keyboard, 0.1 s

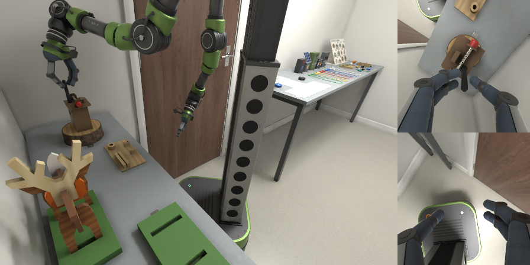R -85 660 1085, -32 95 -2, 16 7 98, 70, tips 0 -44 145, 12 43 146, -12 43 146. L -496 270 766, 0 100 1, -38 1 -92, 17, tips 0 19 145, 12 -14 146, -12 -16 147. Base. Camera 1312, 3 52 85, 100 -5 0

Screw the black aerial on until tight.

L> d1 w1 q6 x2
